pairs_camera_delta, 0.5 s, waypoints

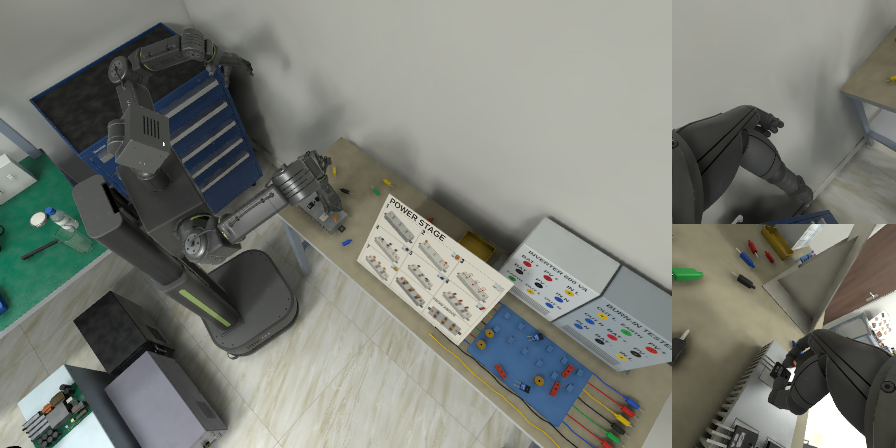R -16 -59 1341, -5 50 86, 70 63 -33, 8, tips 15 24 91, 15 53 91, 5 38 54, -8 35 49, -18 34 45. L -347 -519 1323, 6 47 88, -82 52 -22, 81, tips 13 10 103, 18 -89 104, 3 -90 105, -11 -90 102, -24 -88 86. Base. Camera 1211, -7 -47 -88

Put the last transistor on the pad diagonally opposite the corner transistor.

R: position x=+0 y=+2 z=+6 rotation rx=-0.8 ry=+0.4 rz=-0.9 grip=-8 thumb thumb_x=+0 thumb_y=+3 thumb_z=-1 index index_x=+1 index_y=-4 index_z=-1 middle middle_x=+0 middle_y=+0 middle_z=+0 ring ring_x=+0 ring_y=+0 ring_z=+0 little little_x=+0 little_y=+0 little_z=+0 | L: position x=+0 y=+0 z=+0 | base forward=+0 left=+0 turn_left=+0.0
